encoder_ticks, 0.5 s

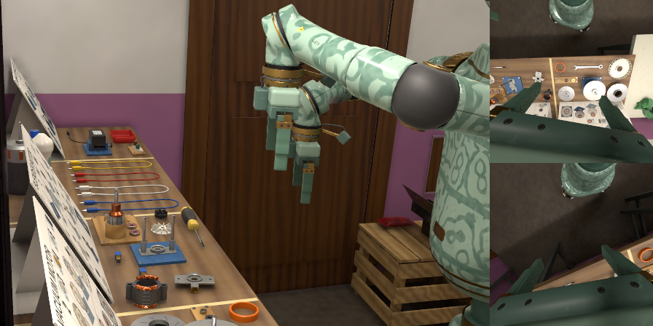R joints 77 50 -81 117 113 -111 100, 406 -213 174, 0 0 -100, -4 100 0, 110. L joints 107 26 -87 83 143 -123 104, 509 121 355, 0 0 -100, -4 100 0, 110. Torso joints 390. Base. Camera 638 1247 682, -6 -95 -30, -100 5 7
2918,2620,1128,3382,3338,788,3182,110,3264,2339,1054,2996,3672,649,3227,110,390,0,0,2048

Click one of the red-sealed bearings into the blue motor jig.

2919,2620,1127,3383,3338,787,3185,110,3265,2341,1054,2999,3672,649,3227,110,390,63,-100,2103
